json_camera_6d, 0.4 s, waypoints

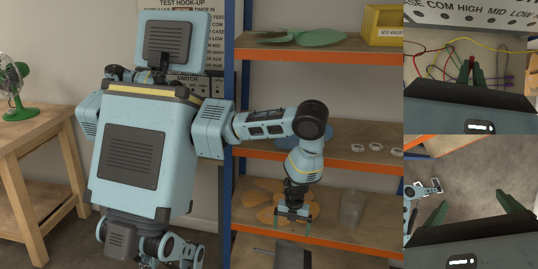R 353 374 1258, 3 90 43, 93 13 -34, 110. L -82 -99 1731, 24 59 77, 89 18 -42, 11. Base. Camera 1611, -3 -90 -44
{"right": {"position": [0.353, 0.374, 1.258], "rotation": [0.366, -0.414, 0.833, 0.930, 0.129, -0.344], "gripper": 0.110}, "left": {"position": [-0.082, -0.099, 1.731], "rotation": [0.384, -0.785, 0.486, 0.891, 0.176, -0.419], "gripper": 0.011}, "base": [0.000, 0.000, 0.000]}

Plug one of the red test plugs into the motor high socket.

{"right": {"position": [0.352, 0.374, 1.258], "rotation": [0.366, -0.414, 0.833, 0.930, 0.129, -0.344], "gripper": 0.110}, "left": {"position": [-0.063, -0.116, 1.781], "rotation": [0.235, -0.811, 0.536, 0.959, 0.103, -0.266], "gripper": 0.000}, "base": [0.000, 0.000, 0.000]}
